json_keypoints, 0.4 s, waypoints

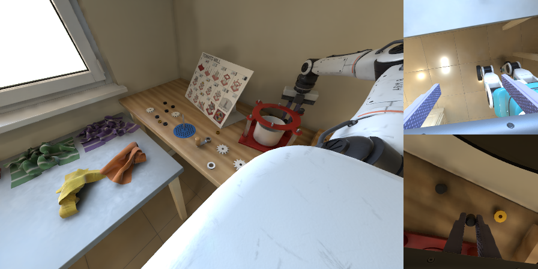R 210 -772 37, 0 0 -100, -96 -29 0, 21. L 257 270 308, 0 0 -100, 0 -100 0, 128. Base. Head -46 43. Camera 128 -60 465, 51 -52 -68, -72 -70 0
{"right": {"points": [210.0, -771.9, 156.8, 229.2, -766.6, 36.8, 190.1, -778.3, 36.9]}, "left": {"points": [256.9, 270.0, 428.3, 257.0, 196.1, 308.2, 257.0, 344.1, 308.3]}, "base": [0.0, 0.0, 0.000], "head": [-0.798, 0.750]}

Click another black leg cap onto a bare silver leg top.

{"right": {"points": [243.8, -743.6, 270.4, 251.8, -738.9, 150.3, 234.4, -748.9, 150.5]}, "left": {"points": [256.9, 270.5, 428.1, 256.9, 196.5, 308.1, 256.9, 344.5, 308.1]}, "head": [-0.797, 0.750]}
